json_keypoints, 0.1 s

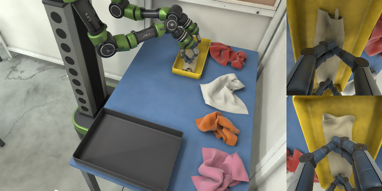R 547 94 45, 31 2 -95, -95 -6 -31, 0, tips 0 -5 144, 12 3 146, -12 3 146. L 537 223 44, 31 2 -95, 94 11 31, 0, tips 0 4 145, 12 -4 147, -12 -6 146. Base. Camera 665 -932 892, -24 61 -75, 93 37 0
{"right": {"points": [509.6, 91.4, 159.4, 556.3, 94.5, 48.5, 537.3, 93.3, 42.2], "thumb": [0.0, -4.9, 144.4], "index": [11.5, 3.1, 146.3], "middle": [-11.5, 3.3, 146.1]}, "left": {"points": [500.1, 220.2, 158.5, 546.7, 224.0, 47.5, 527.8, 221.8, 41.3], "thumb": [0.0, 4.1, 144.5], "index": [11.5, -3.9, 146.5], "middle": [-11.5, -5.7, 146.2]}, "base": [0.0, 0.0, 0.000]}

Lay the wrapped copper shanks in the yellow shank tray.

{"right": {"points": [509.5, 91.6, 157.8, 556.3, 94.7, 46.9, 537.2, 93.5, 40.6], "thumb": [0.0, -3.2, 143.6], "index": [11.5, 1.4, 145.5], "middle": [-11.5, 1.5, 145.3]}, "left": {"points": [500.0, 220.4, 156.6, 546.6, 224.2, 45.7, 527.7, 222.0, 39.5], "thumb": [0.0, 0.2, 143.1], "index": [11.5, 0.0, 145.1], "middle": [-11.5, -4.0, 145.2]}, "base": [-0.1, 0.2, 0.000]}
